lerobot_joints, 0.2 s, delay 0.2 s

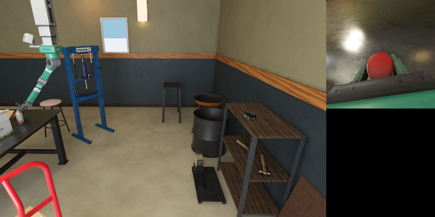R joints 28 50 -128 63 -28 -35 -62, 547 139 20, 77 22 -60, 27 -96 0, 59. Torso joints 396. Base. Camera -1316 2316 954, 0 -93 -36, -100 0 0
{"j1.pos": 28.4, "j2.pos": 50.0, "j3.pos": -127.9, "j4.pos": 63.1, "j5.pos": -27.6, "j6.pos": -35.3, "j7.pos": -61.6, "grip.pos": 53, "t1.pos": 396.2, "forward.pos": 0.0, "left.pos": 0.0, "turn_left.pos": 0.0}

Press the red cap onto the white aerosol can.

{"j1.pos": 35.7, "j2.pos": 59.7, "j3.pos": -132.1, "j4.pos": 86.3, "j5.pos": -17.7, "j6.pos": -46.0, "j7.pos": -70.4, "grip.pos": 48, "t1.pos": 396.3, "forward.pos": -0.2, "left.pos": 0.0, "turn_left.pos": 0.0}
